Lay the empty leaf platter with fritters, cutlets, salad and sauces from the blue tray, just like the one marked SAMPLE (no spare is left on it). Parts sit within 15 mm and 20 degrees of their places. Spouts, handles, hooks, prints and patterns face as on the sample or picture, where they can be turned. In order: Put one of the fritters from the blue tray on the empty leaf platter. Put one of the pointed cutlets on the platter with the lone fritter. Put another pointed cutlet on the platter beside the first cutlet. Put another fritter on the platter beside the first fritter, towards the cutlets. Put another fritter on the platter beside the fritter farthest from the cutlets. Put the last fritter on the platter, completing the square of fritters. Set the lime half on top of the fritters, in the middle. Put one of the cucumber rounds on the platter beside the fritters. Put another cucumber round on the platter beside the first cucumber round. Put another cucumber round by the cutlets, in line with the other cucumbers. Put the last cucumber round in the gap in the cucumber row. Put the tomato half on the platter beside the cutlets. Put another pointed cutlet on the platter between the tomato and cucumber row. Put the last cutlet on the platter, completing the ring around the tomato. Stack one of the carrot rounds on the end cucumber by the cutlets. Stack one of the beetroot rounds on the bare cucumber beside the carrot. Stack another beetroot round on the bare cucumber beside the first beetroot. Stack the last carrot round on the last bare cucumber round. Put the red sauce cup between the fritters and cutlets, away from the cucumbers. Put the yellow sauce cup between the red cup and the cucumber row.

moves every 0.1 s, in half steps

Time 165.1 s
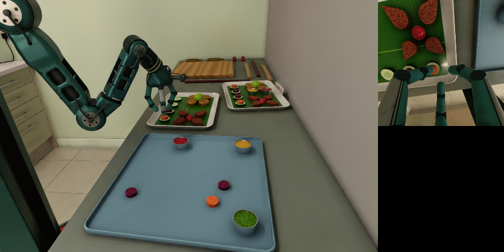C528 R472592460501600501423501436037t500473652i523513652m477513652e415584439

R483502369498526502500
R483502369498526502500
R483502369498526500500
R483500369498526500500
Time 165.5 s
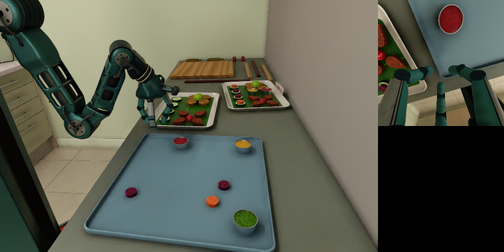C528 R468592433501600501412501452037t500473652i523513652m477513652e411585430

R483500369498528500500
R483500369498528500500
R485500369498526500500
R485500369498526502500
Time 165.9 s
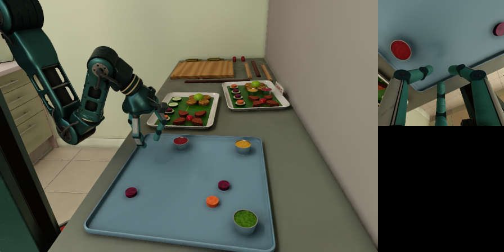C528 R465592406501600500405501470037t500473652i523513652m477513652e410585420

R485500371500526502500
R483502373498526500500
R484504381498524500500
R487508401498520500500
